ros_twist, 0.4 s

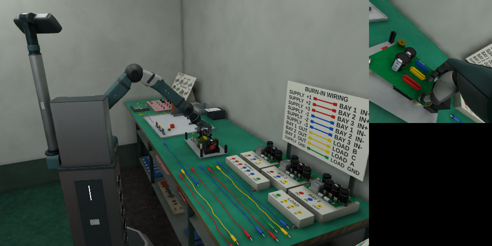R 202 -614 879, 0 0 -100, 20 -98 0, 28, tips 16 15 125, 15 70 125, 6 44 74. Base. Camera -1343 -414 1527, 94 -5 -33, -6 -100 -3

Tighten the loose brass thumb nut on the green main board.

twist: {linear: {x: -0.067, y: -0.016, z: 0.001}, angular: {x: -0.01, y: 0.00, z: -0.10}}
gripper: {position: 0.016}
thumb: {thumb_x: -0.003, thumb_y: 0.015, thumb_z: -0.002}
index: {index_x: 0.000, index_y: 0.000, index_z: 0.000}
middle: {middle_x: 0.000, middle_y: 0.000, middle_z: 0.000}
cmd_vel: {linear: {x: 0.000, y: 0.000}, angular: {z: 0.002}}
